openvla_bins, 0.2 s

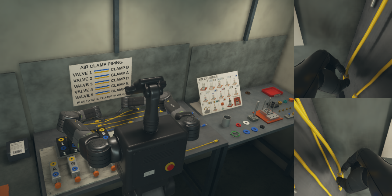R -81 82 1887, 59 47 65, -45 -48 76, 2, tips 15 35 124, 16 58 125, 7 44 63, -10 42 56, -22 42 51. L -489 190 1675, -66 75 8, 46 49 -74, 2, tips 16 -35 124, 18 -58 126, 6 -45 62, -10 -42 56, -22 -42 51. Base. Camera 1110, 5 -85 -52

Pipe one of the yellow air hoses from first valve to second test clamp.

135 113 120 118 112 146 1 129 133 126 129 123 125 128 128 128 129 129 128 128 128 128 150 122 110 141 139 106 0 129 122 125 129 133 125 128 128 128 128 127 128 128 128 128 128 128 128
